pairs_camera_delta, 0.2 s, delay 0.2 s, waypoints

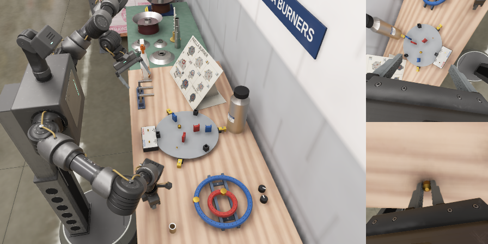R -142 388 1347, 2 71 71, 42 64 -64, 19. L -212 -204 1345, 49 70 51, -83 56 1, 110. Base. Camera 2138, -1 -70 -71

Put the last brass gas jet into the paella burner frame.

R: position x=+0 y=-6 z=-2 rotation rx=+0.3 ry=-0.4 rz=+0.1 grip=-18 | L: position x=+0 y=+0 z=+0 rotation rx=-0.1 ry=+0.1 rz=+0.2 | base forward=+0 left=+0 turn_left=+0.0
